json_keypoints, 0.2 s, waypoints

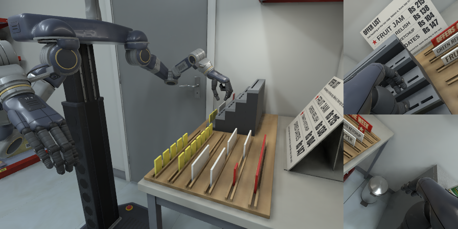R 320 -422 176, 0 0 -100, 100 0 0, 96, tips 15 -12 123, 21 106 124, 4 106 125, -13 107 122, -28 104 102. L 489 312 167, 10 0 -99, -99 -3 -10, 21, tips 14 -29 125, 24 -65 125, 6 -64 125, -10 -40 66, -21 -39 60. Base. Camera 729 -638 378, -46 84 -29, 88 47 -3
{"right": {"points": [320.4, -422.2, 296.0, 262.2, -422.1, 176.1, 378.2, -422.1, 175.9], "thumb": [15.0, -12.0, 123.1], "index": [21.1, 105.7, 124.2], "middle": [4.0, 106.3, 125.3], "ring": [-12.5, 106.7, 121.6], "little": [-28.1, 104.4, 102.2]}, "left": {"points": [477.2, 311.8, 286.1, 469.2, 311.5, 164.6, 509.6, 312.9, 168.8], "thumb": [14.4, -28.9, 124.5], "index": [24.1, -64.9, 125.4], "middle": [5.7, -64.3, 125.2], "ring": [-10.0, -40.3, 65.8], "little": [-21.4, -39.4, 59.7]}, "base": [0.0, 0.0, 0.000]}

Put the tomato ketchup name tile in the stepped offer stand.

{"right": {"points": [320.2, -422.3, 295.9, 262.1, -422.1, 175.9, 378.1, -422.1, 175.8]}, "left": {"points": [488.4, 209.8, 278.9, 480.4, 208.9, 157.5, 520.7, 211.4, 161.6], "thumb": [14.5, -28.9, 124.5], "index": [24.3, -64.6, 125.4], "middle": [5.7, -64.0, 125.2], "ring": [-10.1, -40.2, 65.7], "little": [-21.1, -39.5, 59.9]}, "base": [-0.1, 0.0, 0.000]}
